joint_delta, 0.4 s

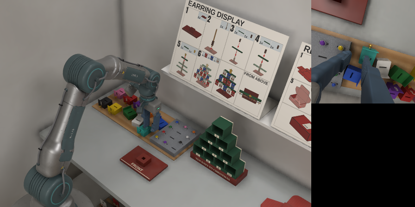R joints -5 27 100 1 54 4, 569 54 53, -1 1 -100, -1 100 1, 32. Torso joints 26. Base. Camera -416 -935 1277, 57 54 -62, 69 -72 0

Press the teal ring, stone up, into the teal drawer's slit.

R488510501499491512500 B500500500
